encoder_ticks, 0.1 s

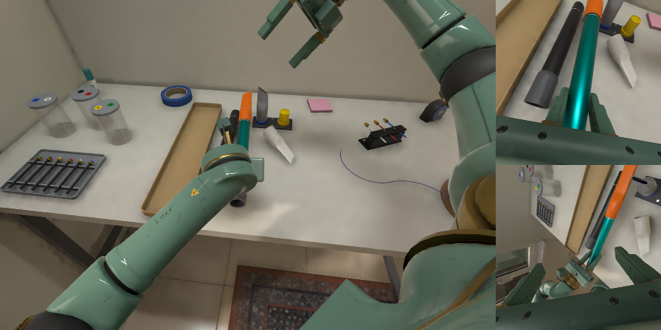R joints 84 70 -41 77 153 -118 61, 540 -425 293, 28 62 -73, -5 -75 -66, 110. L joints 65 -21 -74 71 39 -80 67, 495 -279 63, 52 -48 -70, -66 -75 3, 31. Torso joints 230. Camera 177 -50 488, 54 -42 -73, -62 -79 0
3008,2846,1580,2929,3793,709,2748,110,2782,1804,1209,2856,2491,1140,2805,31,230

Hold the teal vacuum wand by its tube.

3013,2842,1583,2909,3791,713,2748,110,2781,1862,1205,2972,2417,1174,2815,0,230
